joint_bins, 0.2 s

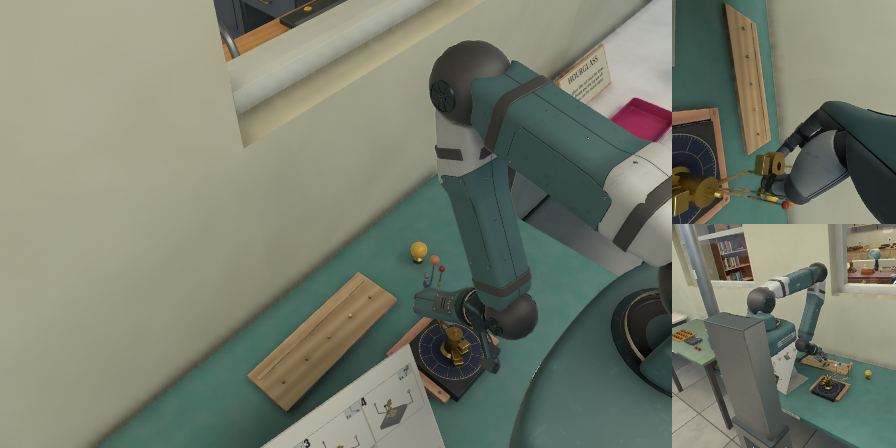R joints 9 77 134 -79 -47, 393 -69 169, 25 -49 -84, 90 45 0, 14, tips 16 26 124, 15 65 125, 7 45 63. Torso joints 953. Base. Camera 94 458 1062, 49 -46 -74, -71 -71 -3

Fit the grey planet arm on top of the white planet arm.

139 144 126 113 128 1 128 128 128 128 128 128 128 128 128 128 128 128 128
